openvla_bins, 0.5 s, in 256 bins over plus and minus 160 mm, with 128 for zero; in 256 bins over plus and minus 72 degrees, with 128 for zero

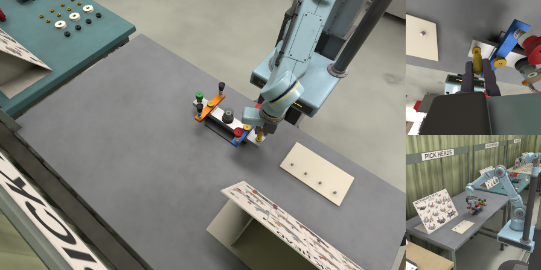R 189 -11 776, -1 50 87, -99 -15 8, 15. Base. Camera 775, 1 -50 -86

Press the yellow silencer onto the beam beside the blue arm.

128 133 136 128 128 128 0 128 128 128
